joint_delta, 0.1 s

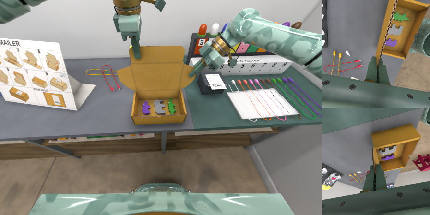R joints 102 40 -89 80 147 -84 -34, 578 -133 167, -6 60 -80, -100 -7 3, 2. L joints 122 19 -94 77 144 -116 9, 566 85 260, 6 0 -100, -100 -5 -6, 2. Torso joints 247. Base. Head 0 54. Camera 179 0 471, 58 0 -81, 0 -100 0

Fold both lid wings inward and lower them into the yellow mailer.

R501499499499502499502499 L505536509607400556536498 B500500500
